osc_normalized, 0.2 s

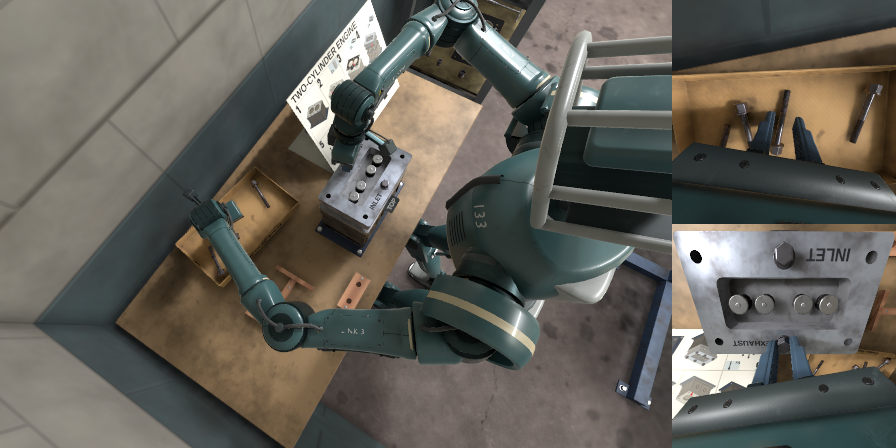R 405 1 223, 0 0 -100, -23 97 0, 18. L 652 252 41, 27 -14 -95, -42 -91 1, 26. Base. Camera 230 339 898, 17 -27 -95, -86 -52 -1

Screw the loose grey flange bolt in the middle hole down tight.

[0.001, 0.006, -0.001, 0.000, -0.001, -0.706, 0.99, 0.002, -0.002, -0.080, 0.000, 0.000, 0.000, 0.52, 0.000, 0.000, 0.000]
